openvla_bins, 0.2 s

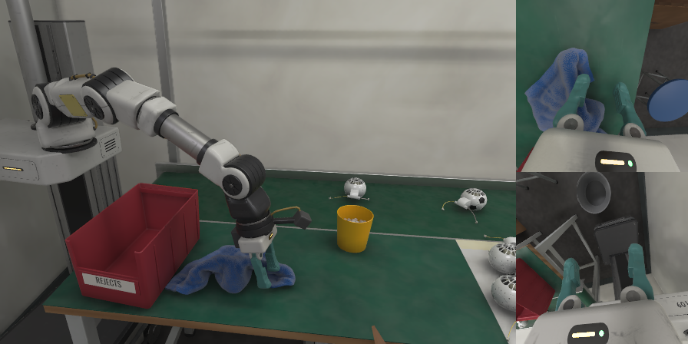R -678 56 645, 0 92 40, -97 -10 22, 72. L 19 187 659, 23 93 30, -36 37 -86, 35. Camera 490, 0 -92 -40

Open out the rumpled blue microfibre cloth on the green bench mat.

128 128 128 128 128 128 255 128 140 130 129 122 128 124
